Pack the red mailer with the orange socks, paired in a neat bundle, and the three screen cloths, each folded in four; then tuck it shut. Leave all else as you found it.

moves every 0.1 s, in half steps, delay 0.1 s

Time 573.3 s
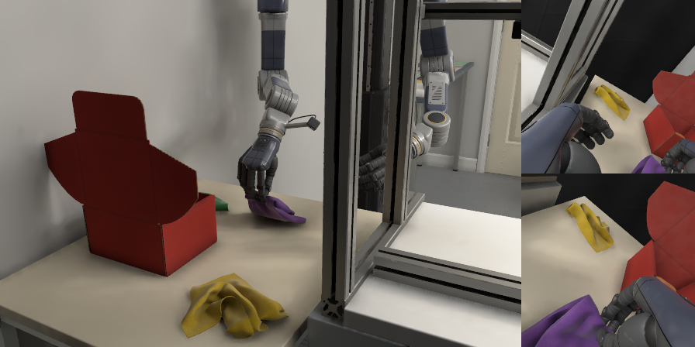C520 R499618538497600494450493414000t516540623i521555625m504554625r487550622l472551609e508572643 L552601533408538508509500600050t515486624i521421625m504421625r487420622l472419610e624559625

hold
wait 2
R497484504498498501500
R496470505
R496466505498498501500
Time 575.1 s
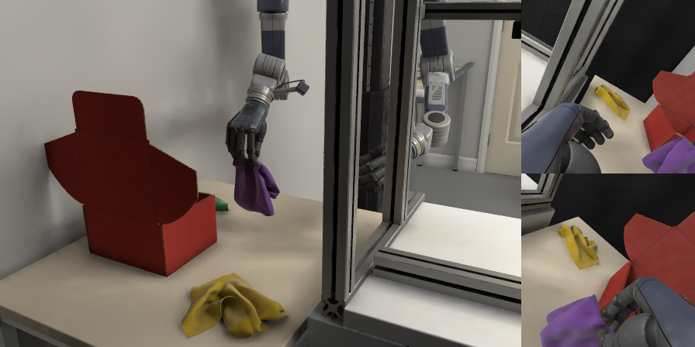C520 R492597540495599490458489410000t516540623i521555625m504554625r487550622l472551609e508572644 L552601533408538508509500600050t515486624i521421625m504421625r487420622l472419610e624559625

R465484504496496500500
R466484505498496501500
R465482504498496501500
R467482503497496502500
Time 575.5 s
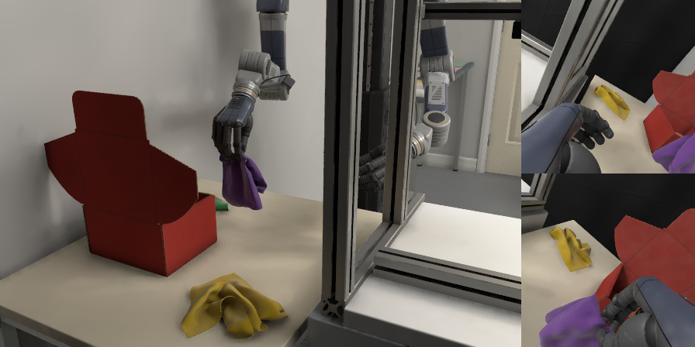C520 R485593540495599487461486409000t516540623i521555625m504554625r487550622l472551609e509572644 L552601533408538508509500600050t515486624i521421625m504421625r487420622l472419610e624559625

R466482505497496502500
R466484505
R465484504498496501500
R465482504497496502500
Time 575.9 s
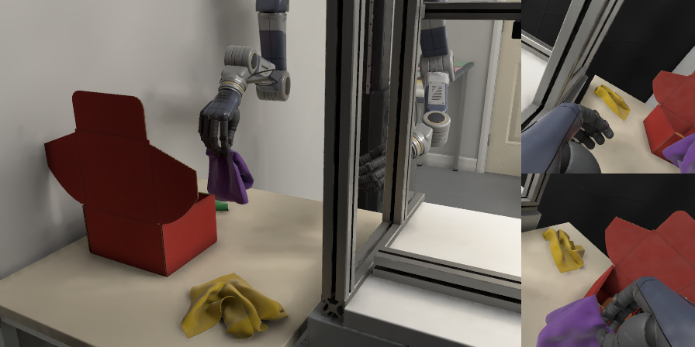C520 R477590541495599485463484408000t516540623i521555625m504554625r487550622l472551609e508572642 L552601533408538508509500600050t515486624i521421625m504421625r487420622l472419610e624559625

R466484505497496502500
R471490505
R475496505
R476498507
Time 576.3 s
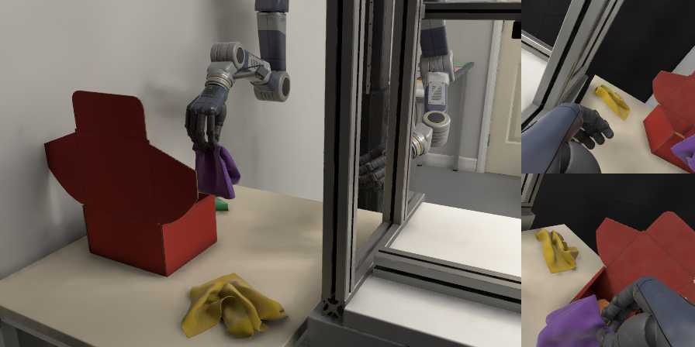C520 R470587541494598483466482407000t516540623i521555625m504554625r487550622l472551609e507572640 L552601533408538508509500600050t515486624i521421625m504421625r487420622l472419610e624559625

R476498507
R477498504
R475500505
R475500505
